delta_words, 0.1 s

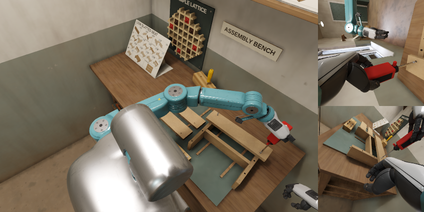R 530 817 188, 1 100 0, -28 0 96, 17, tips 15 31 124, 24 63 126, 6 62 125. L 502 656 411, 64 68 35, -47 -1 88, 36, tips 14 -21 124, 23 -72 126, 6 -71 125. Base. Camera 959, 0 77 64, 100 0 0

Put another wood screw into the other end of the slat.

R right 1 open 1t500500500m500500500 L down 9 away 1 tipleft 1 close 15t505464487i499520494m500518493 B500500500
